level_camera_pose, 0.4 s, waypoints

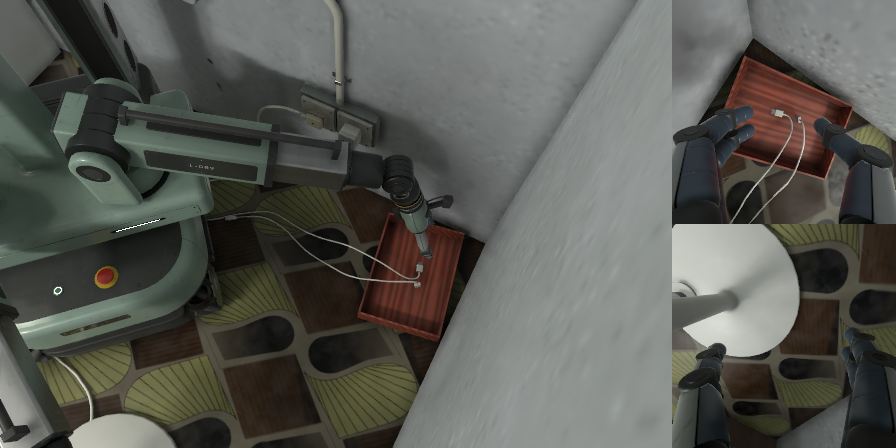R -386 1084 -61, 0 100 0, 96 0 29, 126, tips 0 -75 146, 12 74 147, -12 74 147. L 185 1102 467, 35 93 -14, 2 -16 -99, 66, tips 0 42 145, 12 -41 146, -12 -41 146. Camera 1277, -2 91 42, 100 2 0
R403771235500600500596500529126t500500500i500500500m500500500 L546776367535593486502484401066t500500500i500500500m500500500

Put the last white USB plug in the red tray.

done
